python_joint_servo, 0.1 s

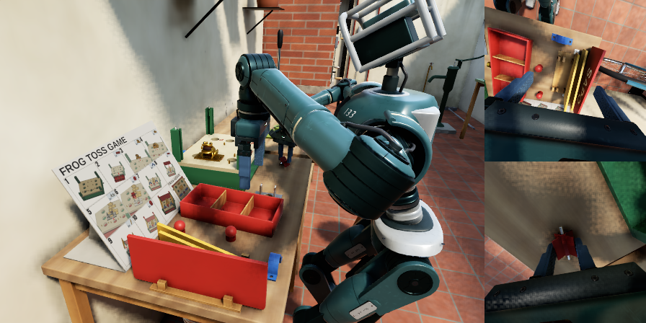R joints 103 83 -119 125 -98 76 -22, 334 -354 33, 0 0 -100, 90 -43 0, 35. L joints 142 73 -112 122 -62 107 -130, 319 314 280, 0 1 -100, 0 100 1, 110. Torso joints 338. Base. Camera 179 888 563, 25 -88 -40, -96 -28 1
right.servo_j([1.798, 1.449, -2.074, 2.174, -1.708, 1.327, -0.391])
right.gripper.move(0.035)
left.servo_j([2.487, 1.275, -1.950, 2.128, -1.090, 1.860, -2.268])
left.gripper.move(0.110)
torso.move(0.338)
base.move(0.000, 0.000, 0.000)

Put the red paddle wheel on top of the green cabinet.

right.servo_j([1.831, 1.454, -2.034, 2.173, -1.663, 1.385, -0.406])
right.gripper.move(0.031)
